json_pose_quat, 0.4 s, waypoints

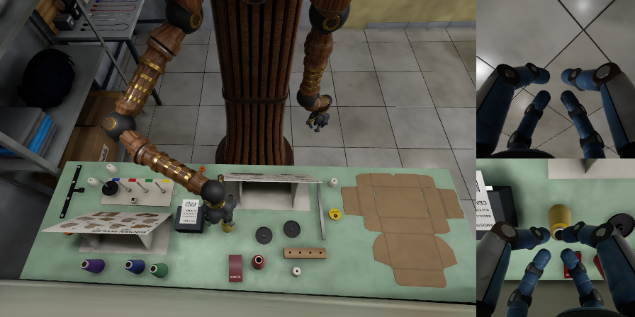R 635 -118 933, -1 0 -100, 70 71 -1, 28, tips 0 -24 178, 24 0 179, 0 24 179, -24 0 179. L -177 442 425, 0 0 -100, 0 -100 0, 30, tips 0 24 178, 25 0 179, 0 -25 179, -25 0 179. Base. Camera 908 17 1975, -46 -7 -89, -6 100 -5
{"right": {"position": [0.635, -0.118, 0.933], "rotation": [0.004, -0.379, -0.925, 0.004], "gripper": 0.028, "thumb": [0.000, -0.024, 0.178], "index": [0.024, 0.000, 0.179], "middle": [0.000, 0.024, 0.179], "ring": [-0.024, 0.000, 0.179]}, "left": {"position": [-0.177, 0.442, 0.425], "rotation": [0.001, 1.000, 0.000, -0.001], "gripper": 0.030, "thumb": [0.000, 0.024, 0.178], "index": [0.025, 0.000, 0.179], "middle": [0.000, -0.025, 0.179], "ring": [-0.025, 0.000, 0.179]}, "base": [0.000, 0.000, 0.000]}

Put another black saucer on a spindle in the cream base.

{"right": {"position": [0.673, 0.041, 0.915], "rotation": [0.001, -0.379, -0.925, 0.000], "thumb": [0.000, -0.024, 0.179], "middle": [0.000, 0.023, 0.178]}, "left": {"position": [-0.178, 0.442, 0.425], "rotation": [0.000, 1.000, 0.000, -0.001], "thumb": [0.000, 0.025, 0.178]}}
